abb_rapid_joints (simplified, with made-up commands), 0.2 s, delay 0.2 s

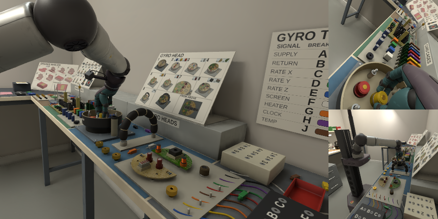R joints 43 67 77 89 -35 55 -58, 548 122 875, 0 0 -100, 6 100 0, 18, tips 15 29 124, 24 62 125, 6 62 125, -10 43 56, -22 42 51. Torso joints 602. Base. Camera 165 -587 1081, 72 66 -21, 68 -73 7
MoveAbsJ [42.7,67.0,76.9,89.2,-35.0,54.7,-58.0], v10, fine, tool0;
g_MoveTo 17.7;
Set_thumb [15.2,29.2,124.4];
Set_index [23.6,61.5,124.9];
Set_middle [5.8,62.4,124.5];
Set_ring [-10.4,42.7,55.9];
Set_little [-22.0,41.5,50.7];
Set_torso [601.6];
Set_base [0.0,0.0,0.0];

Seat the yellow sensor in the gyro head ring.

MoveAbsJ [42.5,67.7,76.1,89.4,-35.4,53.8,-58.4], v20, fine, tool0;
g_MoveTo 2.7;
Set_thumb [16.2,48.7,118.2];
Set_index [22.1,54.1,122.6];
Set_middle [5.5,50.2,119.4];
Set_ring [-10.1,42.4,56.0];
Set_little [-21.3,40.7,51.3];
